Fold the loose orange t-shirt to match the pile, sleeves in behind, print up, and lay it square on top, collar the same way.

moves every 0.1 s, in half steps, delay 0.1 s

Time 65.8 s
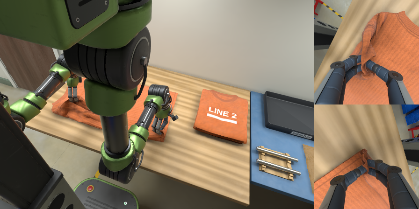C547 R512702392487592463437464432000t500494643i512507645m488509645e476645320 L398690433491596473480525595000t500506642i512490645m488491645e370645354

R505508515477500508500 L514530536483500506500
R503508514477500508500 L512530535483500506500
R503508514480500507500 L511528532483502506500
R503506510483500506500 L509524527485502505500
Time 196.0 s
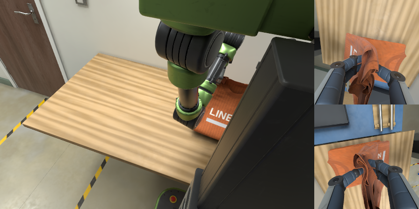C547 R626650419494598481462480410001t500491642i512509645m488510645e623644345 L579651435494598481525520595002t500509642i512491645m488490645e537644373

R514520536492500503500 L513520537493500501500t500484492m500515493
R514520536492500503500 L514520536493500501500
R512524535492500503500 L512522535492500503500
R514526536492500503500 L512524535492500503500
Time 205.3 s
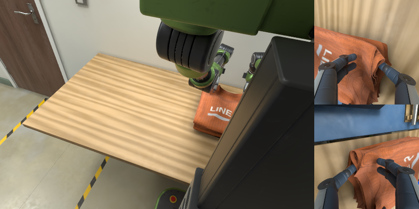C547 R638693454486590458465456417047t500468646i512531647m488532647e630624377 L592693469486590458521544587046t500532645i512469647m488469647e552623403

R507498516505500498500 L507498516505500498500
R507498516505500498500 L507498516505500498500
R506498517505500498500 L506498517505500498500
R508498518505500498500 L506498517505500498500
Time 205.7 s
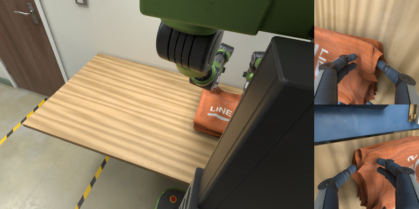C547 R639693457487591460464458416047t500468646i512531647m488532647e631622379 L593693471487591460522542588046t500532645i512469647m488469647e552622404

R508496518505500498500 L504498517507500499500
R507498516505500498500 L506498517
R507496516507500499500 L507496516507500499500
R507496516507500499500 L507496516507500499500
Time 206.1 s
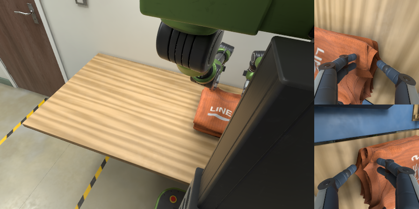C547 R640693460488592463464461415047t500468646i512531647m488532647e631620381 L594693475488592463522539589046t500532645i512469647m488469647e553620406

R505496515507500499500 L505496515507500499500
R506496513508500497500 L504498512507500499500
R506496513508500497500 L504496512508500497500
R506496513508500497500 L504496512508500497500
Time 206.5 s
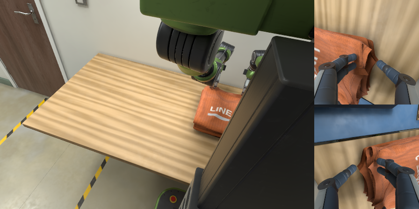C547 R642693463489593466463464414047t500468646i512531647m488532647e631619382 L596693478489593466522535591046t500532645i512469647m488469647e554618407

R504496512508500497500 L505494515508500497500
R504494512510500497500 L505494515508500497500
R504492512510500497500 L504492512510500497500
R504490510510500497500 L504490510510500497500
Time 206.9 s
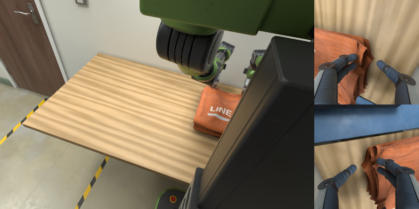C547 R642692466490595470463469412047t500468646i512531647m488532647e631619382 L596693480490595470523531592046t500532645i512469647m488469647e554618407

R504488506510500497500 L502488505510500497500
R503486503510500497500 L501486503510500497500
R500484500510500497500 L500484500510500497500
R499482497508500497500 L499482497508500497500
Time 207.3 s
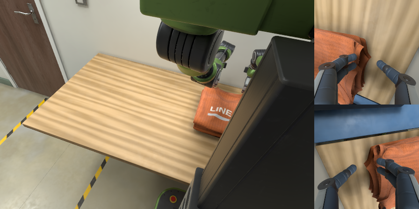C547 R643691468491597476463474411047t500468646i512531647m488532647e631621380 L597691482492596475523526594046t500532645i512469647m488469647e553620406

R498480495508500497500 L499478497508500497500
R499474497508500497500 L498476495508500497500
R500470496508500497500 L499470497508500497500
R498466495508500497500 L498468495507500499500
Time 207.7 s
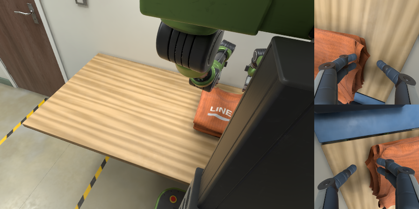C547 R643688468493598480462479410047t500468646i512531647m488532647e630624377 L597688482493598480524521595046t500532645i512469647m488469647e552623403

R498462495 L500462496507500499500
R498460495505500498500 L498458495507500499500
R498456495505500498500 L498456495507500499500
R498456495507500499500 L498456495505500498500
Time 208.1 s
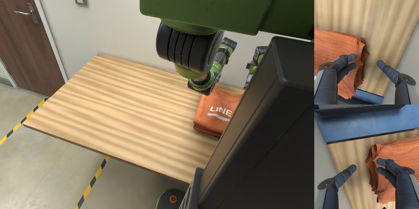C547 R643683468495599484462483409047t500468646i512531647m488532647e630626374 L597683482494598484524517596046t500532645i512469647m488469647e551626400

R498468495 L498468495505500498500
hold
hold
L499496497
